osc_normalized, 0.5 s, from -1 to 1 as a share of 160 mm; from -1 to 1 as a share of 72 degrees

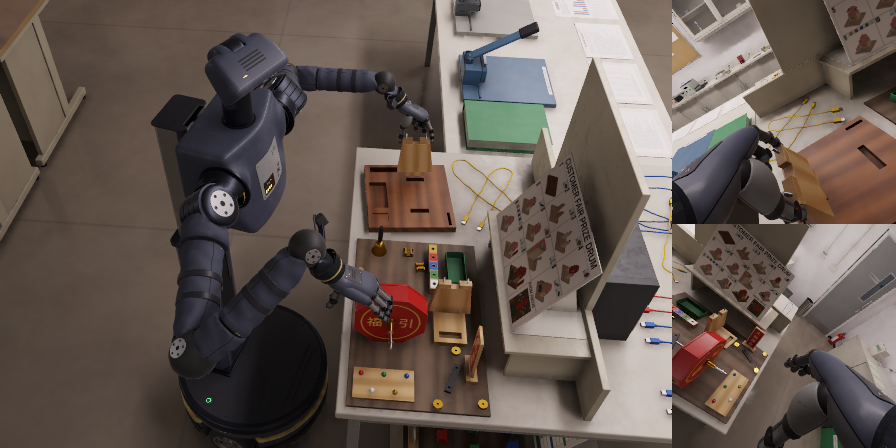R 442 -300 408, 0 0 -100, 97 26 0, 96, tips 15 -12 123, 21 106 124, 4 106 125, -13 107 122, -28 104 102. L 394 560 188, 11 -16 -98, -95 -30 -6, 58, tips 14 3 124, 16 -95 126, 6 -45 62, -10 -43 56, -22 -41 51. Base. Camera 634 -1111 1535, -20 66 -73, 95 31 2

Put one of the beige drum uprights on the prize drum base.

[0.000, 0.000, 0.000, 0.000, 0.000, 0.000, -1.00, 0.000, 0.000, 0.000, 0.000, 0.000, 0.000, 0.000, 0.000, 0.000, 0.000, 0.000, 0.000, 0.000, 0.000, 0.000, 0.012, 0.050, -0.069, -0.006, 0.001, 0.023, 0.10, 0.000, 0.000, 0.000, 0.000, 0.000, 0.000, 0.000, 0.000, 0.000, 0.000, 0.000, 0.000, 0.000, 0.000, 0.000, 0.000, 0.000, 0.000]
